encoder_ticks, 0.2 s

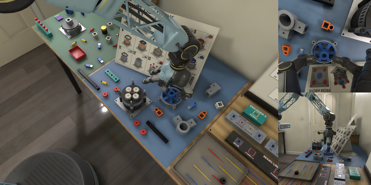R joints 24 55 -8 80 7 46 -123, 745 -389 58, -1 -2 -100, 1 100 -2, 45, tips 0 -36 158, 30 124 157, 0 33 160, -30 125 157. Torso joints 534. Camera 331 -525 746, 41 31 -86, 58 -82 -2
2322,2670,1956,2962,2133,2569,643,45,0,-36,158,30,124,157,0,33,160,-30,125,157,534

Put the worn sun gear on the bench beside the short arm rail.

2322,2665,1955,2962,2132,2574,644,44,0,-35,158,30,124,157,0,31,160,-30,125,157,535
